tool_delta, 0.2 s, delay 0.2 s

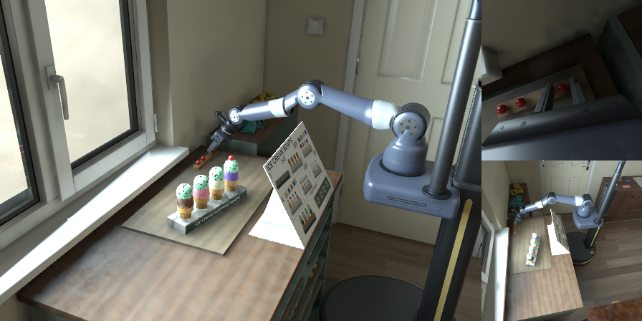R -108 855 1869, -51 82 27, 47 0 88, 32. Base. Camera 900, 1 44 90, 100 -2 0

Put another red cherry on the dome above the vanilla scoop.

R500500500500500500482 B500500500
